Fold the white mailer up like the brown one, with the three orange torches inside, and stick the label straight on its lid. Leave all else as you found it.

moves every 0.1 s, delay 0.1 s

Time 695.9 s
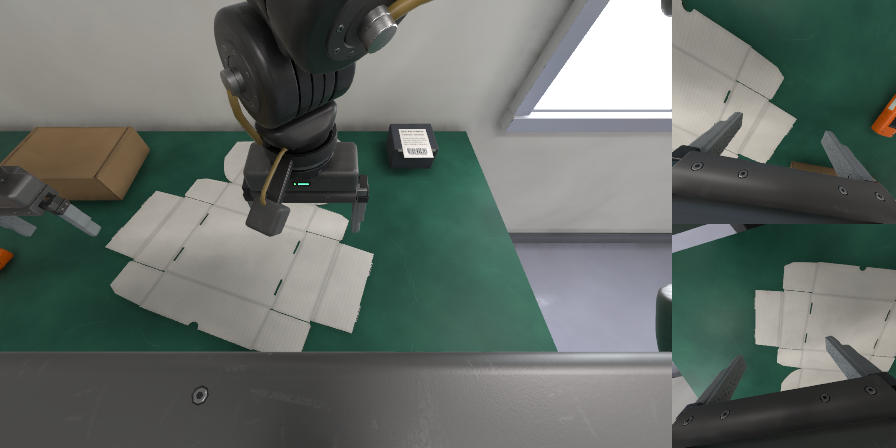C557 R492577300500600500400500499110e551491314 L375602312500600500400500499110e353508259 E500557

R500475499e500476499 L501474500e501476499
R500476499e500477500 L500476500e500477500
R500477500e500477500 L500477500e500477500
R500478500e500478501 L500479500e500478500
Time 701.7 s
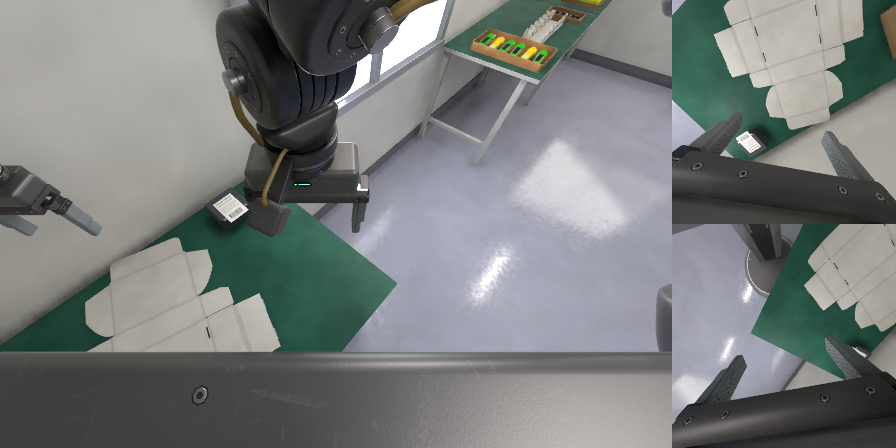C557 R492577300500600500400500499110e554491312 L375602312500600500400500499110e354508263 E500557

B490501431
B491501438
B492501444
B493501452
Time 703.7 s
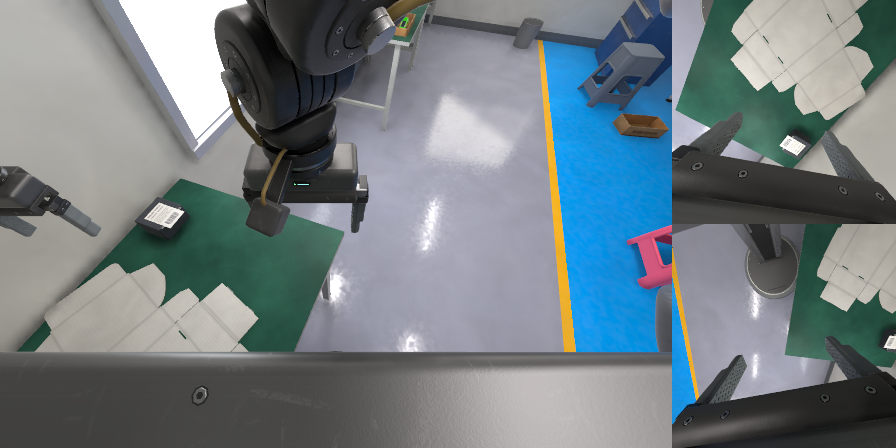C557 R492577300500600500400500499110e552491314 L375602312500600500400500499110e353508259 E500557

B426500501
B425500501
B424500501
B425500501
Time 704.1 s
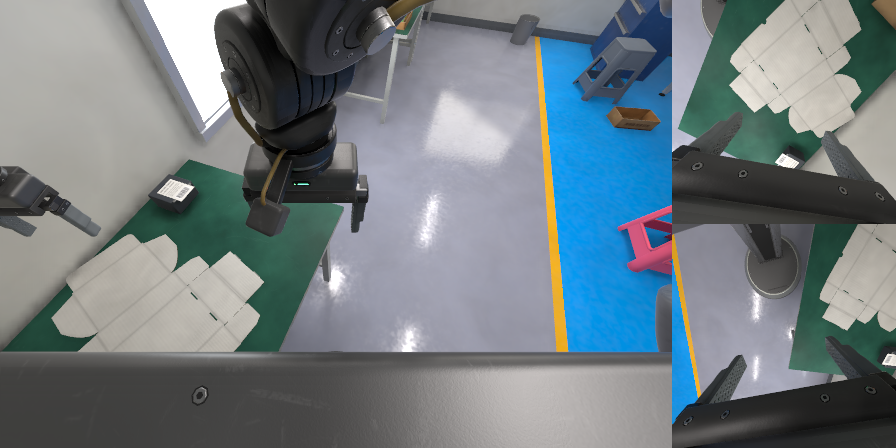C557 R492577300500600500400500499110e551492311 L375602312500600500400500499110e353508256 E500557

B426500501
B429499501
B432499501
B437500500
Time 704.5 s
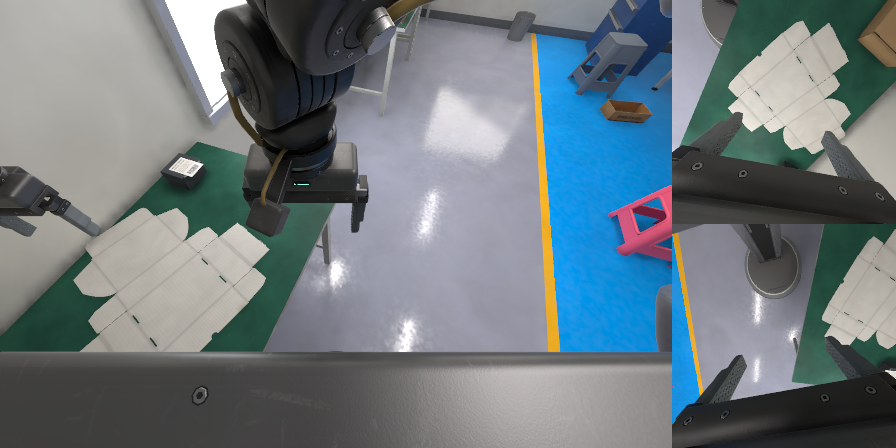C557 R492577300500600500400500499110e551492311 L375602312500600500400500499110e353508256 E500557

B443500498
B449500500
B455500501
B463500500
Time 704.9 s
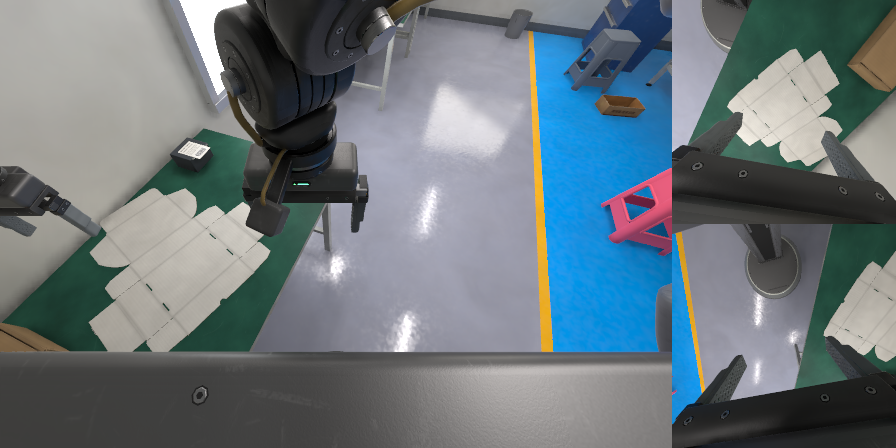C557 R492577300500600500400500499110e551492315 L375602312500600500400500499110e353508260 E500557

B471500500
B480500500
B488500500
B496500501
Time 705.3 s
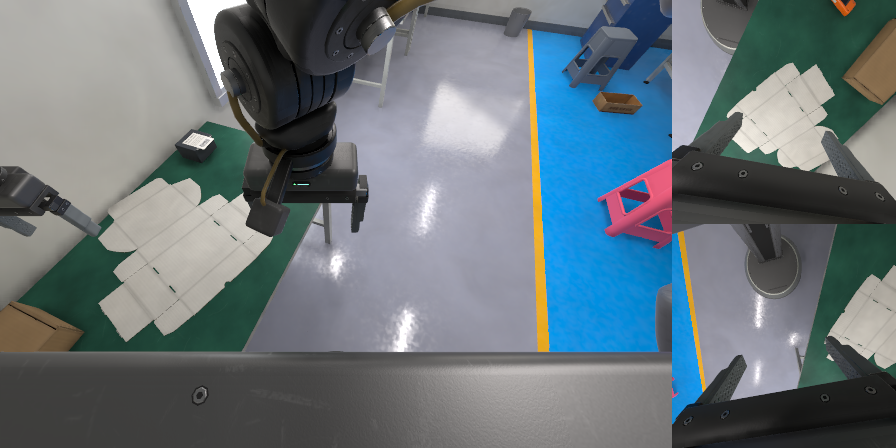C556 R492577301500600500400500499110e551492315 L375602312500600500400500499110e353508260 E500557

B503500507
B509500516
B515500528
R498500500 L498500499 B520500539
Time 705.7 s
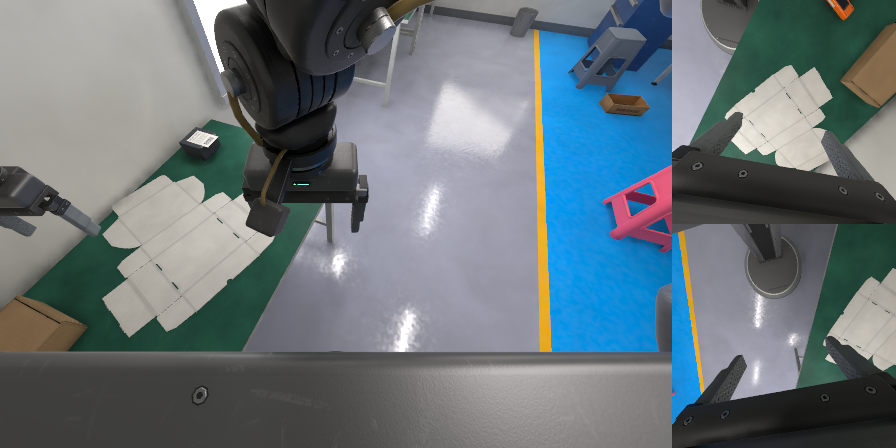C557 R492577300500600500400500499110e550491316 L375602312500600500400500499110e352508259 E500557

B525501550
B528501559
B532501566
L499501500 B535502572
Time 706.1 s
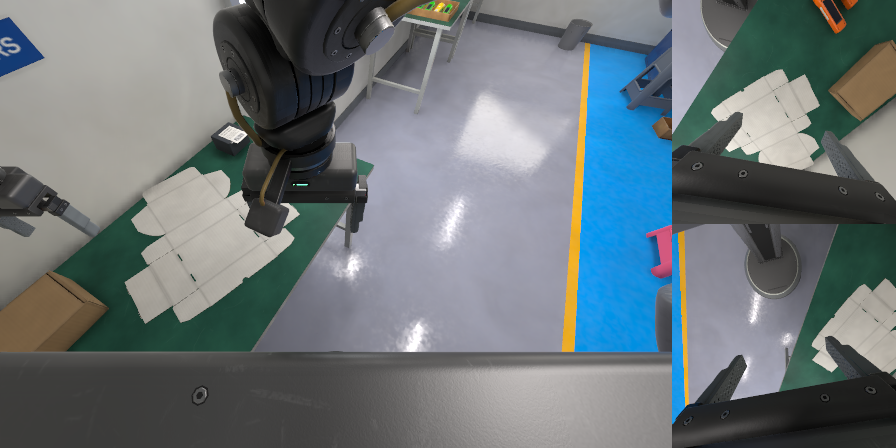C557 R492577300500600500400500499110e551492315 L374602312500600500400500499110e353508260 E500557

R500500500 B538502579
B539503582
B539503583
B540503586
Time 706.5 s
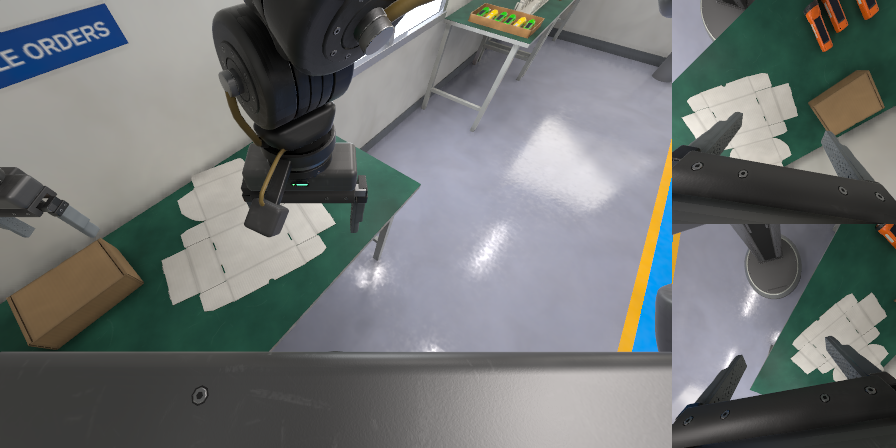C557 R492577300500600500400500499110e548492318 L374602311500600500400500499110e351508256 E500557

B540503581
B539503580
B537503577
B534502571
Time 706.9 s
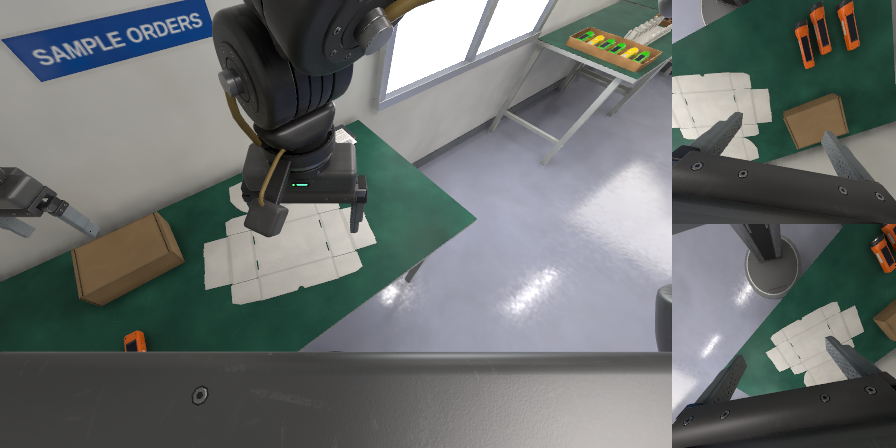C557 R492577300500600500400500499110e551492314 L374602311500600500400500499110e353508259 E500557

B531502564
B527502555
L501499499 B522501547
B518501536
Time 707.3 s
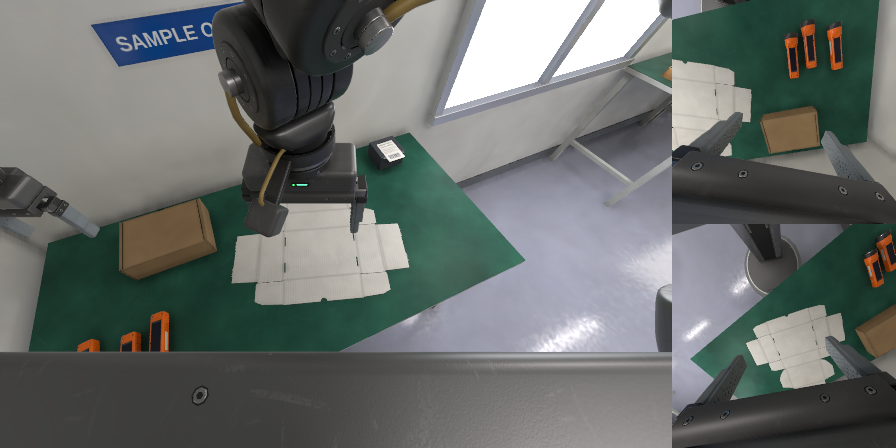C557 R492577300500600500400500499110e550491316 L374602311500600500400500499110e353508258 E500557

B512501525
L502499499 B507501515
R502500499 L502499500
hold
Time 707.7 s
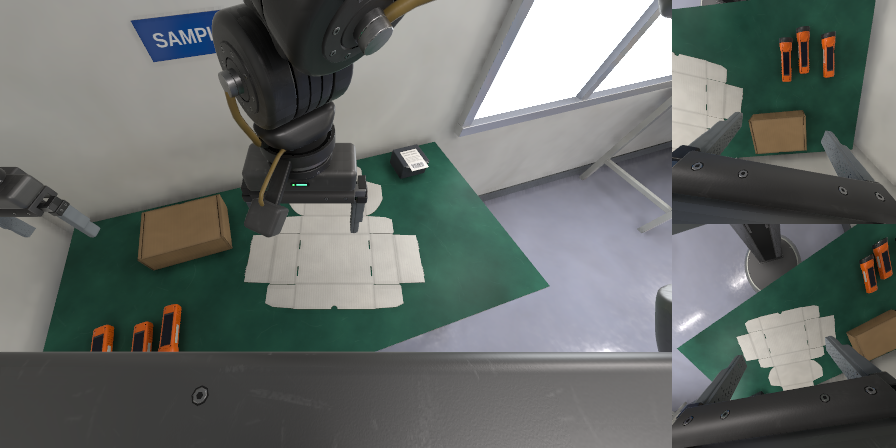C557 R492577300500600500400500499110e551491314 L375602311500600500400500499110e353508259 E500557

hold
hold
hold
hold
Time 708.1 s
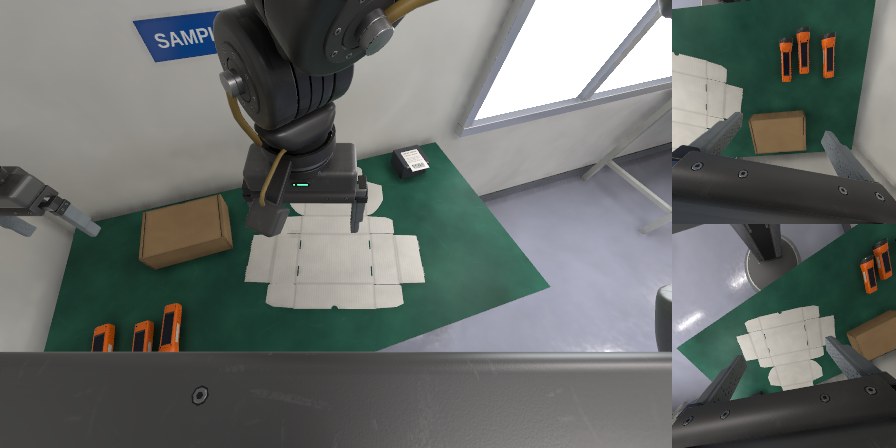C557 R492577300500600500400500499110e551492314 L375602312500600500400500499110e353508260 E500557

B500500500
R499500500500501501500
R497500500500504502500
R494501502500507503500
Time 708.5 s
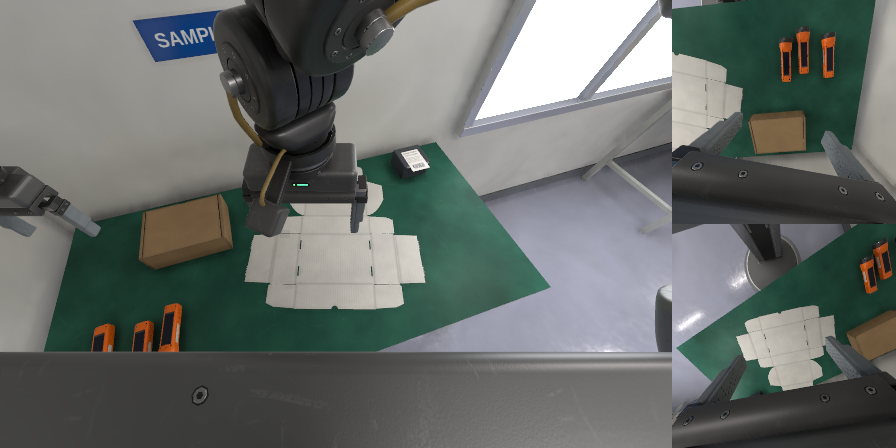C557 R492577300500600500400500499110e551492314 L375602312500600500400500499110e353508259 E500557

R491502503499510505500
R488503504498513506500e504513510
R485503505498516508500e505516512
R483503507497519509500e504519513
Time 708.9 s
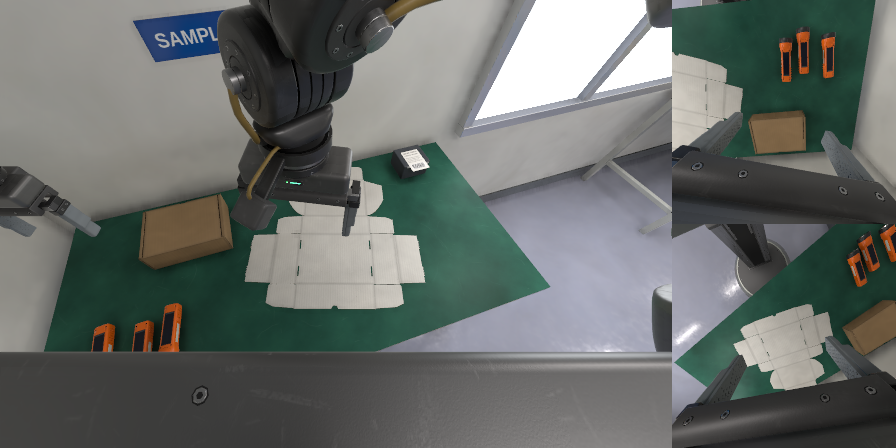C557 R488578302493600499401493515110e552496318 L375602312500600500400500499110e353508260 E500557

R481503508497523511500e506521514
R479503509495526512500e507524515
R477503511493529513500e507528516
R476502513491532513500e508530516
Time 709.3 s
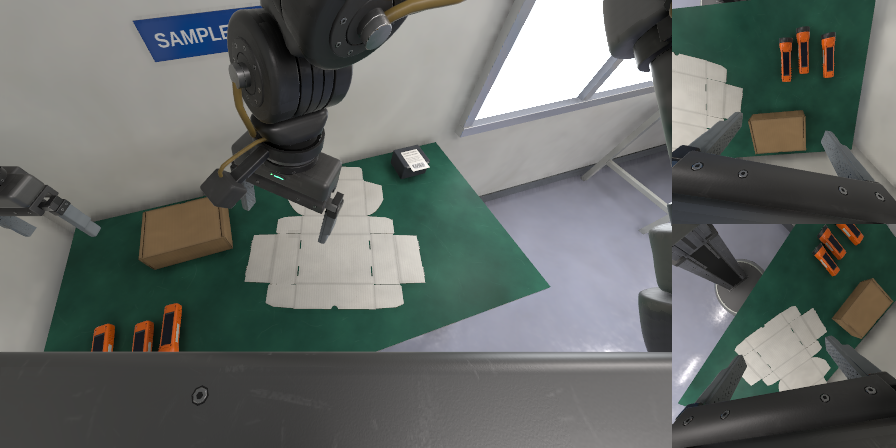C557 R480579305478598498413481545110e555505323 L375602312500600500400500499110e353508260 E500557

R476502515489536514500e508533516
R476502518487539515500e509536516
R476502521485541516500e510538515
R478502524482543516500e511542514
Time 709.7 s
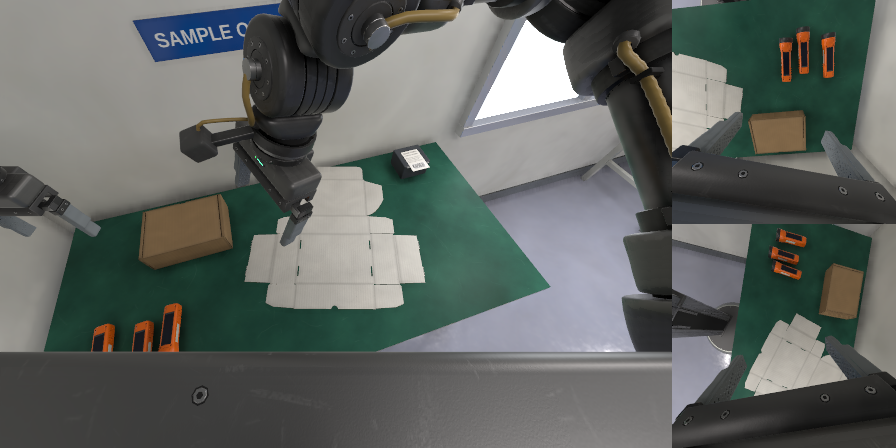C557 R472580310462592498442478579110e557515328 L375602312500600500400500499110e353508259 E500557

R480503526479545517500e511544512
R483504529477547517500e512547511
R486506533475548517500e510548508
R490508535473549517500e511549506
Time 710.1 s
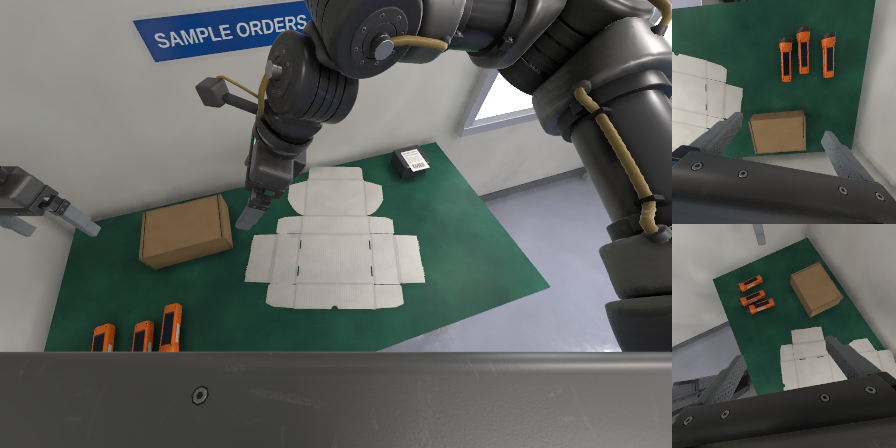C557 R463582321441581504509501600110e562536334 L375602312500600500400500499110e353508259 E500557

R494510538470550518500e513550505
R499513540469550518500e513551501
R504518542467551519500e513554498
R509523542467551519500e513552495
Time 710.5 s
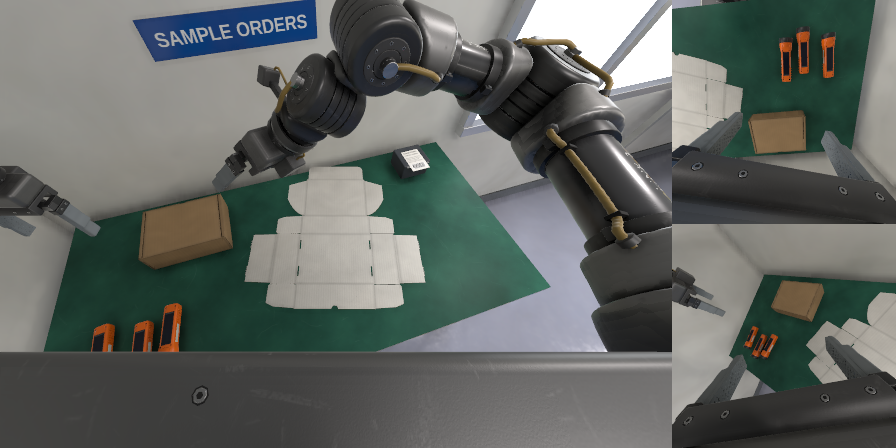C557 R460585334432571515557540572110e566550335 L375602312500600500400500499110e353508259 E500557

R514527541466551519500e512551492
R519530541466551519500e511551489
R524536542466552521500e512554485
R530543546466556523500e513557481
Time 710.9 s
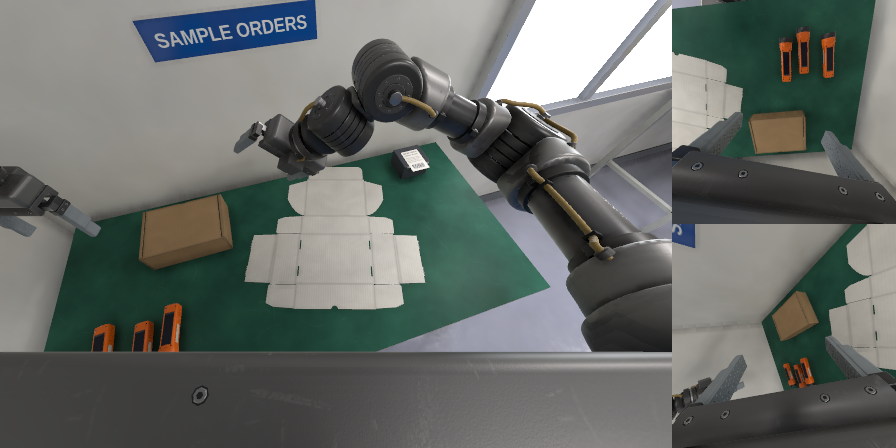C557 R466597353432565534565575488110e571576330 L375602312500600500400500499110e353508260 E500557

R537550549466558525500e513560475
R546557551467558524500e513559471
R554565547469556523500e513557467
R560569539473553520500e514551465
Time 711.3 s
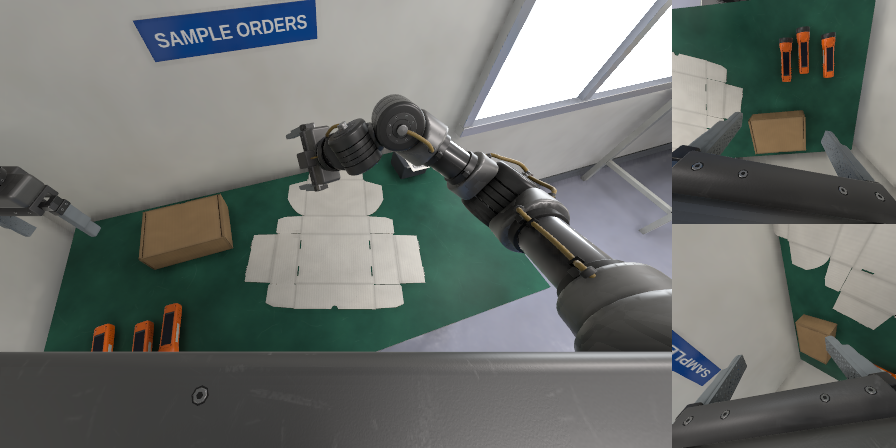C557 R479614369443564551513569428110e575593323 L375602312500600500400500499110e353508259 E500557

R567572531475551518500e515548462
R571569524478549517500e516542461
R574566518481546517500e517537462
R575561513484543515500e518531463
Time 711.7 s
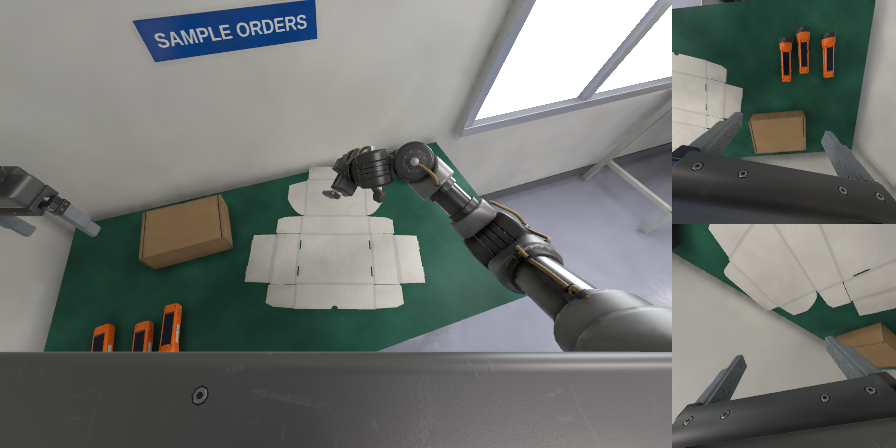C557 R503641383465573559446535424110e581611309 L375602312500600500400500499110e353508259 E500557

R575556507487539513500e518526465
R573552502490536511500e517521467
R568547496492532508500e516518470
R561540493493528506500e513514474
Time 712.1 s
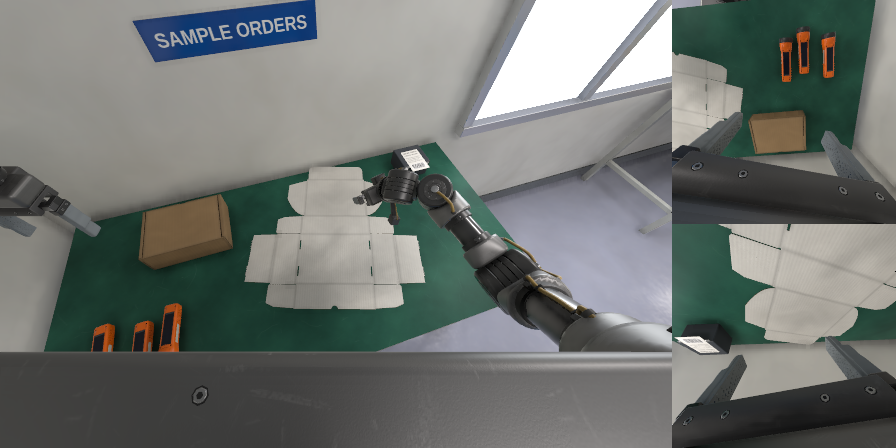C557 R532664386483580558409510460110e587622296 L375602312500600500400500499110e353508259 E500557

R553534491495523504500e511511478
R543527491496519503500
R532520492497514502500
R521513494498509501500
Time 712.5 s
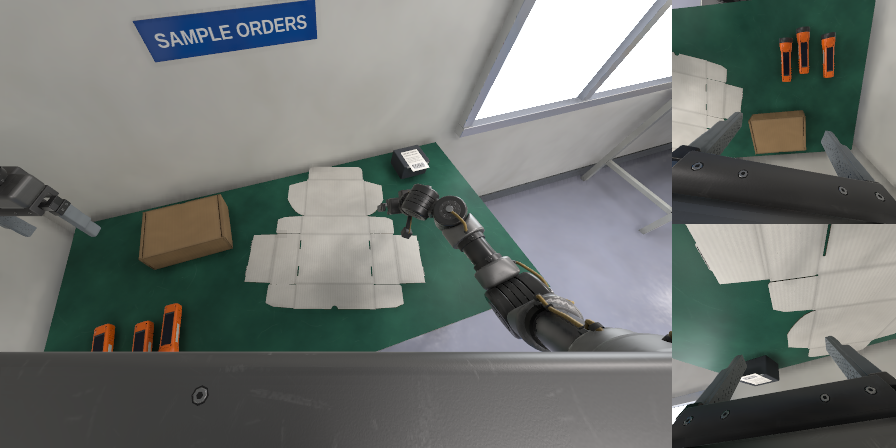C557 R553678383496584554400501491110e592627287 L375602312500600500400500499110e353508260 E500557

R511506497
R504502499500501500500
hold
hold
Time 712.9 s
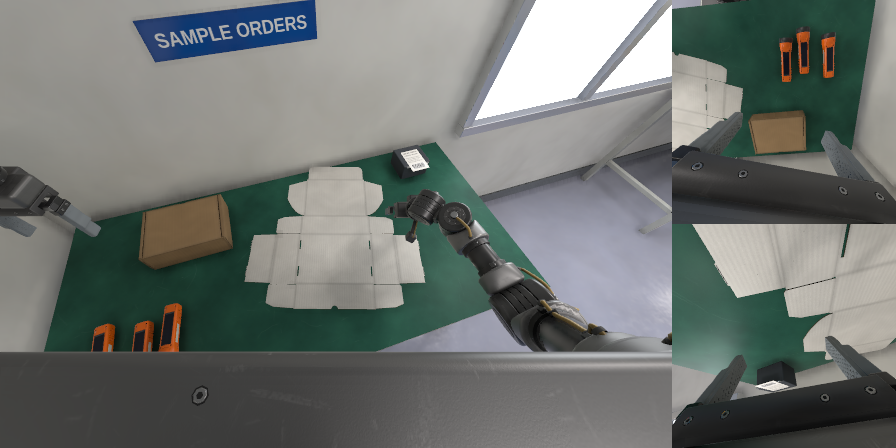C557 R559682381500585553400500499110e593628284 L375602312500600500400500499110e353508260 E500557

hold
L500500500
L498502501501499499500
L495505502503497499500
L490509504504496498500
L486513505506494497500e489518486
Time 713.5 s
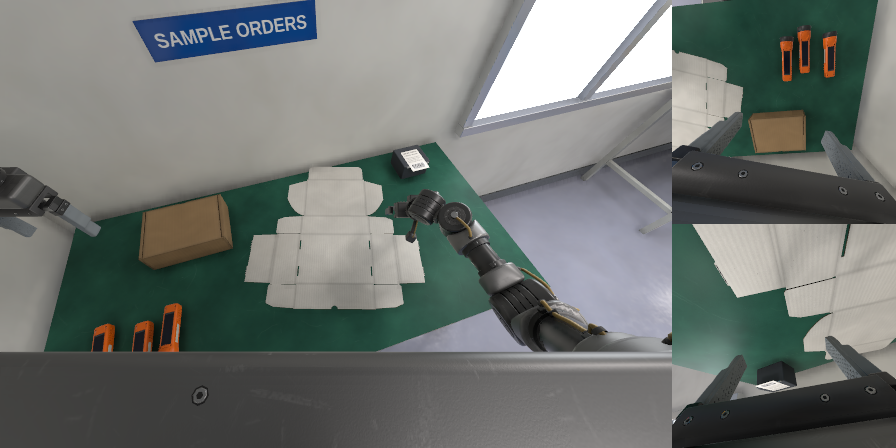C557 R559682381499585553400500499110e593628284 L374603312501600501400501498110e352509258 E500557

L483518507508492495500e487524481
L481524509509491495500
L480531510510490495500
L481538512510489494500
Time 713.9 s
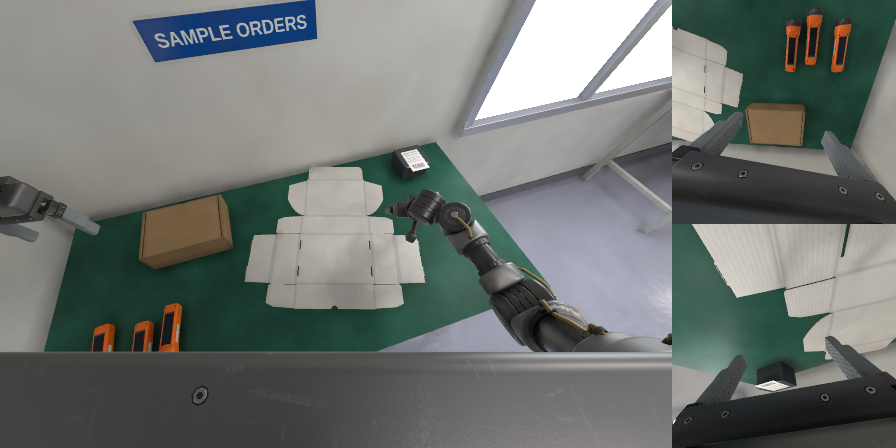C557 R559682382499585553400500499110e593628285 L367611315506599513401508487110e346523250 E500557

L484545514510488494500
L489552516509488494500e491557490
Re500499501 L497559518509489494500e495565494
L507566522508491495500e500572501
